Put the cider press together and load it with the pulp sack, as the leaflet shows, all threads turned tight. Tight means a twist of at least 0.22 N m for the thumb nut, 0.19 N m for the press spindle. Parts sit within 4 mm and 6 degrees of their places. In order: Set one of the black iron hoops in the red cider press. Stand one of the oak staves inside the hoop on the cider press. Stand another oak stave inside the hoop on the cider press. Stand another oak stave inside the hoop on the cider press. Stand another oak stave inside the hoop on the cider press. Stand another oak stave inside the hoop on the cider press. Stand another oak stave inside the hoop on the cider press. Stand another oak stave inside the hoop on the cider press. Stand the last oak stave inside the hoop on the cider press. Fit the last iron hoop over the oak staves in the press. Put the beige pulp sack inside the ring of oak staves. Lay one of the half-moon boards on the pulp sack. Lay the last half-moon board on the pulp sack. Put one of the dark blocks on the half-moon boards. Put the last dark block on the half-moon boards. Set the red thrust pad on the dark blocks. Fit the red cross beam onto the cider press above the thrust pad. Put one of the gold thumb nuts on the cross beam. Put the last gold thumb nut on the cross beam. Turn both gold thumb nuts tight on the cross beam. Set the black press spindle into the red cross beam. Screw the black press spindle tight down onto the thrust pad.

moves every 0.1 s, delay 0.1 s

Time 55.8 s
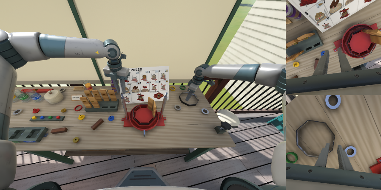C547 R589648382500600500435500424028e629547314 L461608363500600500596500473029e385527327 E499546

L420515506500551500500
L421515506500551500500
L422515506500550501500
L423515506500549501500
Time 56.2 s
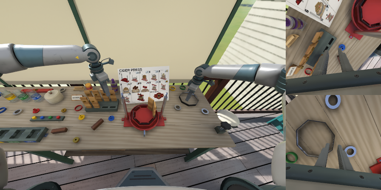C547 R589648382500600500435500424028e629547314 L436614365501600500567499426032e367534316 E499546

L429514505500545501500e469515471
L438512504500540501500e475510474
L452508503501531501503
L466506502501522501500
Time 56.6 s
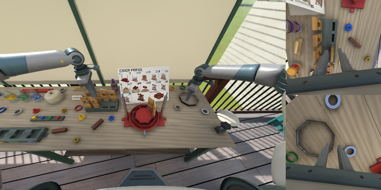C547 R589648382500600500435500424028e630547314 L413619368501600500522500402032e355539305 E499546

L480502501500514500500
L490501500500507500500
hold
hold
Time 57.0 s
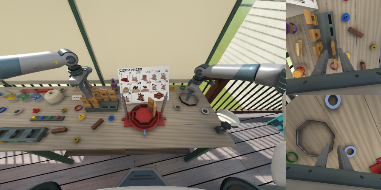C547 R589647382500600500435500424028e630547314 L404620368501600500501500400035e352540301 E499546

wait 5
L501499499
L502499499
hold
hold
hold
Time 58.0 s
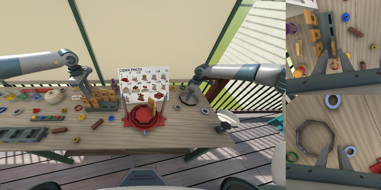C547 R589647382500600500435500424028e630547314 L404620368500600500501500400035e352540301 E499546

hold
L500505498
L500513498
L500522498
L500527499
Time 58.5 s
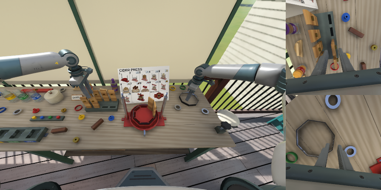C547 R589647382500600500435500424028e630547314 L404621368500600500501500400035e352541302 E499546

L500525499
L500520499
L500512499
hold
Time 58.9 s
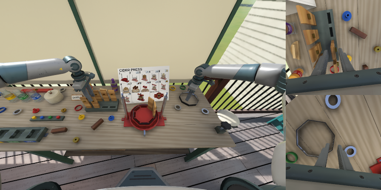C547 R589647382500600500435500424028e630547314 L404630368500600500501500400035e352544302 E499546

hold
hold
hold
L500499499500500500465
hold
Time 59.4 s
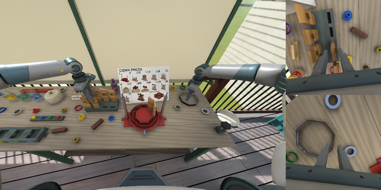C547 R589647382500600500435500424028e630547314 L404631368500600500501500400035e352545303 E499546

hold
hold
L501494499
L501485499
L501468499
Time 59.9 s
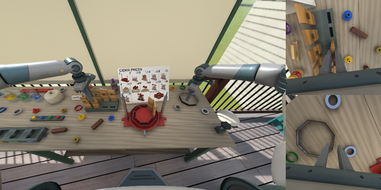C547 R589647382500600500435500424028e630547314 L404631368500600500501500400011e352545303 E499546

L500449499e501477498
L507437493500498500500
L520437483500495500500
L536450470500490501500
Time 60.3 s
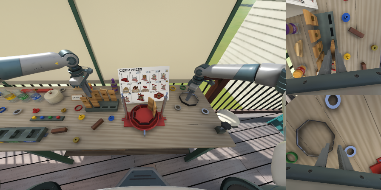C547 R589647382500600500435500424028e630547314 L404618368500600500502500400011e352539301 E499546

L549469459500486501500
L558484452499484500500e512485511
L563492448499483499500e516486515
L564495447499482499500e520484519
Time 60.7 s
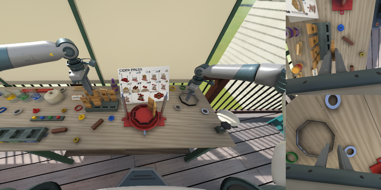C547 R589647382500600500435500424028e630547314 L418606357499600501515501401011e353533302 E499546

L565496446499481499500
L565496446499481499500
L565496447500482499500
L567496451500482499500
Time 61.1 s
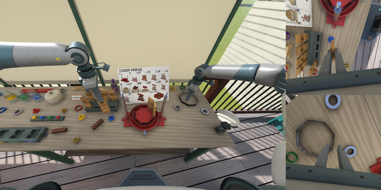C547 R589648382500600500435500424028e629547314 L438604341499600500534501406011e360528308 E499546

L570496455499482499500e557479539
L575497465499483499500
L578498476499484499500
L581498490500486499500
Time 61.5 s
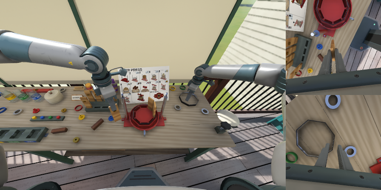C547 R589648382500600500435500424028e629547314 L457603328500600501550501414011e377521320 E499546

L581498503500487499500e583490534
L580499513500489499500
L578499520500490499500
L573503522500492499500
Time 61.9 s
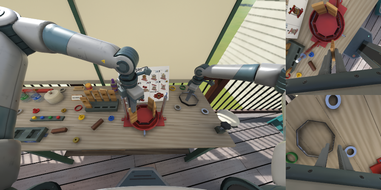C547 R589648382500600500435500424028e629547314 L485603326499600500564500424011e403517332 E499546

L563508521501493499500
L547514516501495499500
L527517510
L511515505
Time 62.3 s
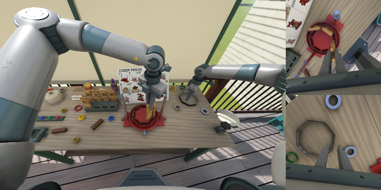C547 R589648382500600500435500424028e629547314 L507605332499600500571500429011e424519337 E499546

L502510502
hold
hold
hold
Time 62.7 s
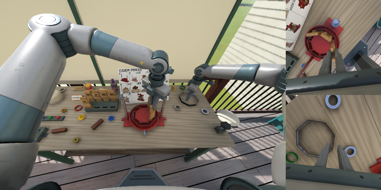C547 R589648382500600500435500424028e629547314 L510609334500600500571500430011e428522338 E499546

hold
hold
hold
L498499498
L497499498
